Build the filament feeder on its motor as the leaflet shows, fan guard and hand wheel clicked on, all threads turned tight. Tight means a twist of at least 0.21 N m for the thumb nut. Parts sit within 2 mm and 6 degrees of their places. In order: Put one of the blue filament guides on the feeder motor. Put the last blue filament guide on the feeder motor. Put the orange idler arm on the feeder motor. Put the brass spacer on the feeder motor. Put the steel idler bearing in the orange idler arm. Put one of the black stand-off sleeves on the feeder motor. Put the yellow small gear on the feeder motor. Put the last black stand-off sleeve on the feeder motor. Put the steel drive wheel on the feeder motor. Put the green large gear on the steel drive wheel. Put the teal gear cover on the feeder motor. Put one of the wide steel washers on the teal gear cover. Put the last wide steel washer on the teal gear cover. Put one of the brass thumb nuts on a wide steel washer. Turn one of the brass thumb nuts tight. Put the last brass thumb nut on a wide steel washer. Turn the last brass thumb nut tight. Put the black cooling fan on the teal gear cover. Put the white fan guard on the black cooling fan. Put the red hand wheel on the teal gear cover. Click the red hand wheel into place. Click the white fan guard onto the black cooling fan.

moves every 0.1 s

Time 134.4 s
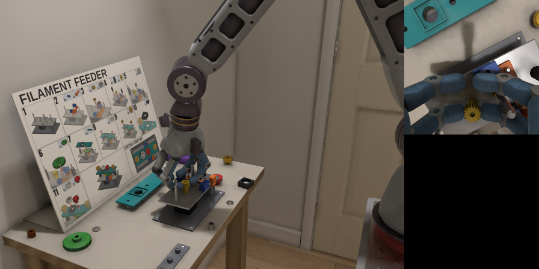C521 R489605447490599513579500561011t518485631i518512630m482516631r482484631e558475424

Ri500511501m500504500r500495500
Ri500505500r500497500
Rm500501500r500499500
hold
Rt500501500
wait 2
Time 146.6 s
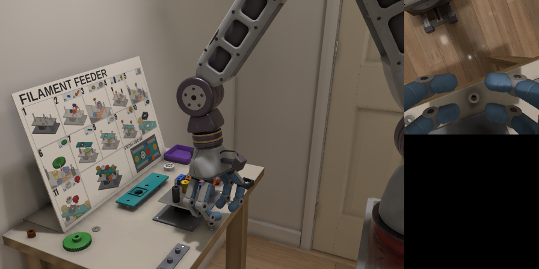C521 R509611423514598485427500431026t518479630i518521630m482521631r482479631e558475421

R498523498
R499526499
R500519500
R500511500
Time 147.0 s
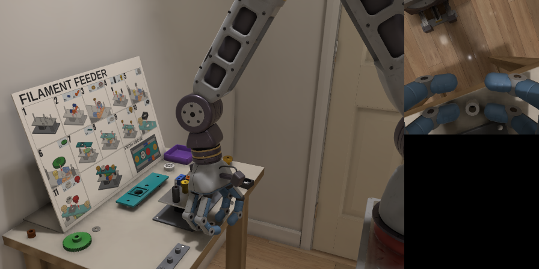C521 R509620423514598485427500431026t518479630i518521630m482521631r482479631e551479422

hold
hold
hold
Rt500505500i500497500m500496500r500504500
R500501500t500506500i500495500m500495500r500505500
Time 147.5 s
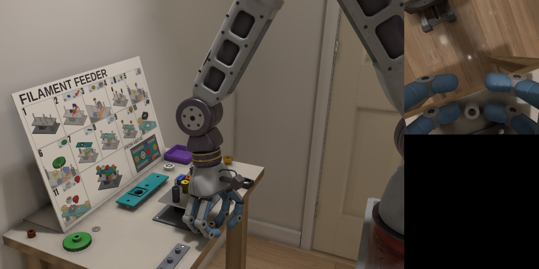C521 R509621423514598485427500431023t518481630i518520630m482520631r482480631e550480422

Rm500495500r500505500
Rt500503500i500495500m500495500r500505500
Rt500502500i500495500m500495500r500505500
Rt500502500i500495500m500495500r500505500
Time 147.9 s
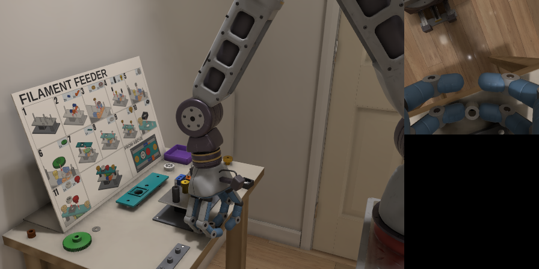C521 R509621423514598485427500431014t518485631i518515630m482515631r482485631e550480423

Rt500503500i500495500m500500499r500501499
Rt500504500i500495500m500500499r500500499
Rt500504500i500495500
Rt500504500i500495500
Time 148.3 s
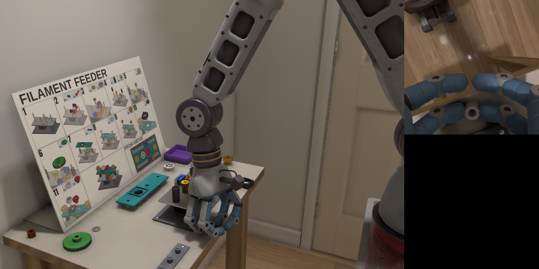C521 R509621423514598485427500431003t518490631i518508630m482515631r482485631e550480423

Rt500504500i500495500
Rt500504500
Rt500504500
Rt500499499i500499499r500501499
Rt500500498i500496497m500496498r500504498
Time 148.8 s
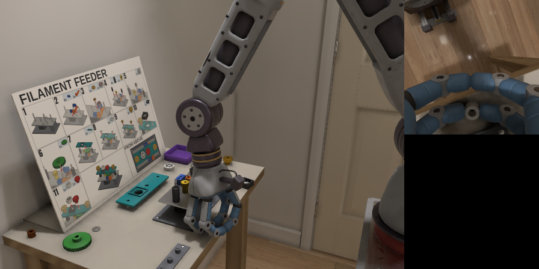C521 R509621423514598485427500431000t518493631i518506631m482515631r482485631e550480423

hold
Rt500502499i500496498
Rm500497499
R500493501
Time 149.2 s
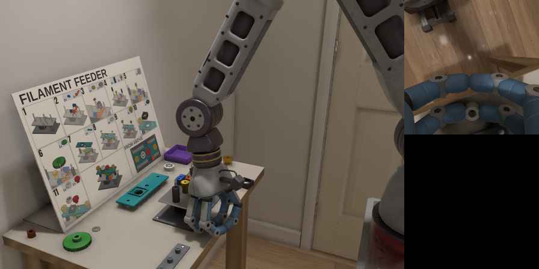C521 R509621423514598485427500431000t518492630i518505630m482514630r482486630e550480423

R499483502
R497470507500502500500
R493462515500503500500
R489460526500505500500
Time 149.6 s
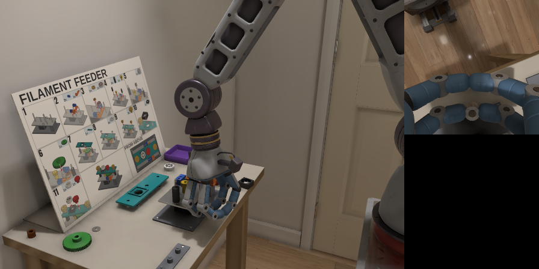C521 R508612425514598485426500432000t518492630i518505630m482514630r482486630e557476423

R485463534500507499500
R483467538500508499500
R483470538500508500500
R486480532500506500500
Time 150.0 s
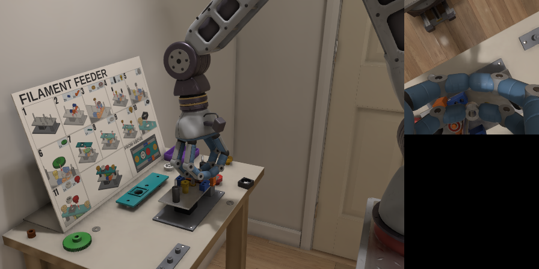C521 R501596441512598483419500441000t518492630i518505630m482514630r482486630e562474427

R490491524500504500500
R494499513500503500500
hold
R499500500t500501499i500498499
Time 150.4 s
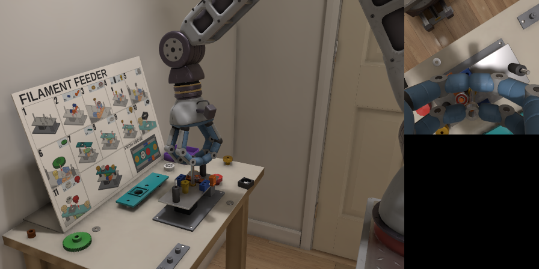C521 R499594447511598482417500445000t518492630i518505630m482514630r482486630e561475430

hold
hold
hold
R500503500
R500505500
